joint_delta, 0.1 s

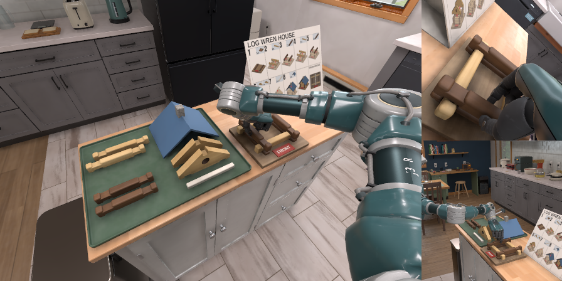R joints 88 53 -99 99 53 -105 124, 555 -330 975, 1 -9 -100, 19 -98 9, 8, tips 16 31 124, 16 62 125, 7 45 63, -10 43 56, -22 42 51. Torso joints 729. Base. Head -18 46. Camera 130 -29 1451, 65 -21 -73, -31 -95 0

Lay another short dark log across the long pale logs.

R497500500501498502502492t502514496i502486496m500500500r500499500l501499501 B500500500 E500500
